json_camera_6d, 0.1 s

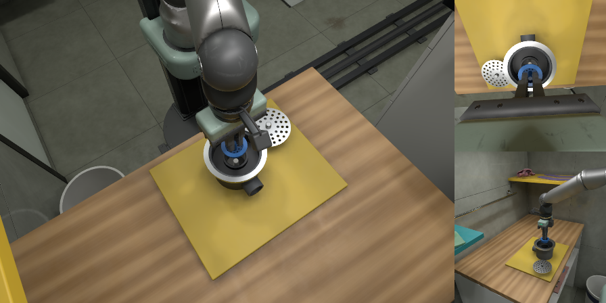R 14 -19 595, 6 44 90, -83 52 -20, 9. Camera 675, -6 -43 -90
{"arm": {"position": [0.014, -0.019, 0.595], "rotation": [0.557, 0.733, -0.392, -0.829, 0.522, -0.201], "gripper": 0.009}}

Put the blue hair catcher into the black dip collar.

{"arm": {"position": [0.014, -0.015, 0.603], "rotation": [0.558, 0.732, -0.392, -0.828, 0.523, -0.202], "gripper": 0.000}}
